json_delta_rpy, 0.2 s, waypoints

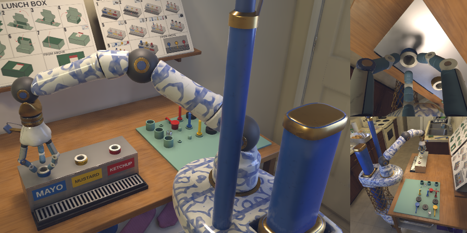R 397 492 147, 0 -1 -100, 25 -97 1, 36, tips 0 -26 146, 22 13 146, -23 13 146. Base. Camera -550 630 790, 73 -49 -47, -54 -84 2

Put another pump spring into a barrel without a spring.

{"arm": {"position": {"x": 0.3, "y": -2.9, "z": 13.7}, "grip": 0.26, "thumb": {"thumb_x": 0.0, "thumb_y": -0.1, "thumb_z": 0.0}, "index": {"index_x": 0.5, "index_y": 0.2, "index_z": 0.0}, "middle": {"middle_x": 0.4, "middle_y": 0.7, "middle_z": -0.1}}, "base": {"forward": -0.1, "left": -0.2, "turn_left": 0.0}}
